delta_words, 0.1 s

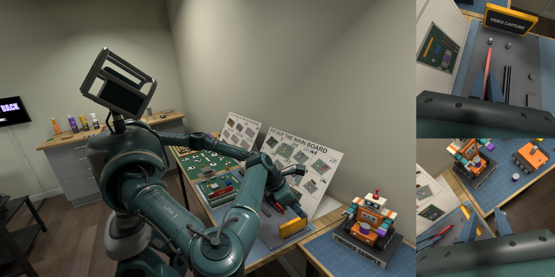R 227 462 483, 56 82 -4, -5 -1 -100, 35. L 212 603 701, 24 76 -61, -93 0 -36, 10. Base. Camera 643, -5 36 93, 99 13 0

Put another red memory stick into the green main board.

L right 0 close 10 B500500500
